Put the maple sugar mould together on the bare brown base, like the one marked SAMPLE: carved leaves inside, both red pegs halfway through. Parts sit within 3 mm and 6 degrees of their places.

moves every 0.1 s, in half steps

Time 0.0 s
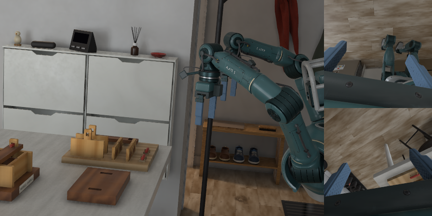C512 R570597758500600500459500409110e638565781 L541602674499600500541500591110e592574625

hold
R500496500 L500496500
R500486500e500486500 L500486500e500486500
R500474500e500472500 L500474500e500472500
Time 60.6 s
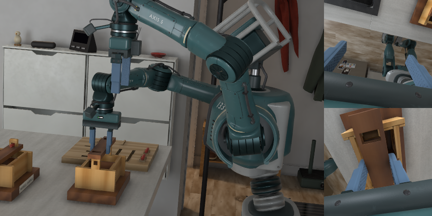C512 R461628657499600500401499511039e502576720 L478564586499600500512500599110e541537555

R500516500
R500520500
R500528500
R500534500
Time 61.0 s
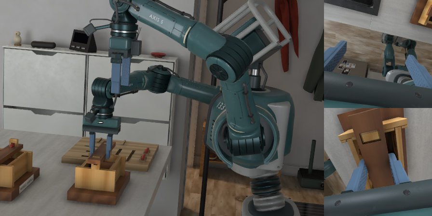C512 R461633657499600500401499511039e501578721 L478564586499600500512500599110e541537555

R500532500
R500522500
R500512500
hold
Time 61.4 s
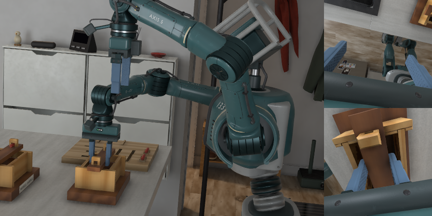C512 R461638657499600500401499512039e501580721 L478564586499600500512500599110e541537555

hold
R500502500500500500515
hold
hold
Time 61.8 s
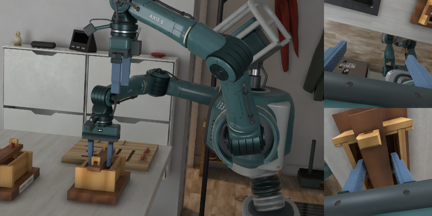C512 R461638657499600500401499512051e501581721 L478564586499600500512500599110e541537555

hold
R500490500
R500470500
R503450507500500500463
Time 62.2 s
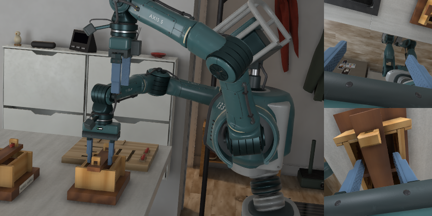C512 R461635657499600500401499512054e501579721 L478564586499600500512500599110e541537555

R512440527e512460527
R522442554
R531458580
R541478596
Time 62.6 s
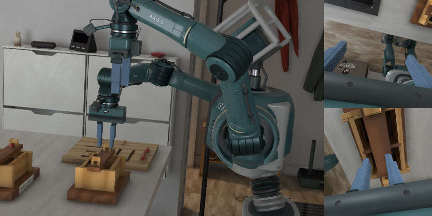C512 R465624667499600500401499511023e504572732 L478564586499600500512500599110e541537555

R543494601
R543502601
R543510601
R543516601
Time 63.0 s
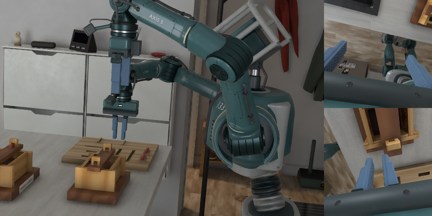C512 R474624688499600500401499511017e513572753 L478564586499600500512500599110e541537555

R543522601
R543526601501502497500
R542530599e568520579
R541534598e571522571
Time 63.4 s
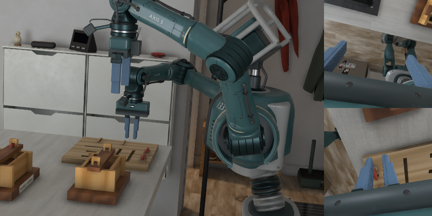C512 R483629709499600500401499512017e526577772 L478564586499600500512500599110e541537555

R541538596e576528567
R539546592e577534560
R537552587e575534550
R531554574e565528537
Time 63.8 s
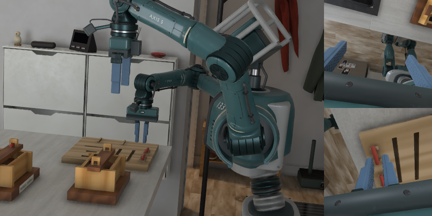C512 R490637726499600500401499512017e542583784 L478564586499600500512500599110e541537555

R520552550e543524522
R511542526
R504522509
hold
